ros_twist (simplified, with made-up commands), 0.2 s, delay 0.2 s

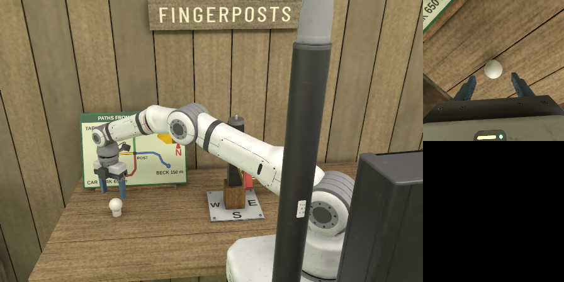R 565 542 98, 0 0 -100, -57 -82 0, 74. Base. Camera -523 367 752, 90 -15 -40, -17 -99 0

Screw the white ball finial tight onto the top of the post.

twist: {linear: {x: 0.006, y: 0.000, z: -0.105}, angular: {x: 0.00, y: 0.00, z: 0.00}}
gripper: {position: 0.061}
cmd_vel: {linear: {x: 0.000, y: 0.000}, angular: {z: 0.00}}
